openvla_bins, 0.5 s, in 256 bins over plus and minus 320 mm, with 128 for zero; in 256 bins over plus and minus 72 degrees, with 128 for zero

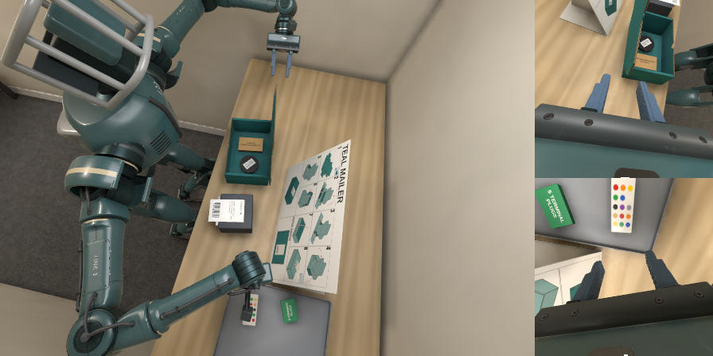R -48 302 717, -4 50 86, -98 15 -13, 62. L 46 -376 888, -9 95 29, -100 -9 -2, 40. Base. Camera 1655, 4 -40 -92

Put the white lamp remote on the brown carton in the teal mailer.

129 155 120 125 139 150 144 128 128 128 128 128 128 93 128 128 128
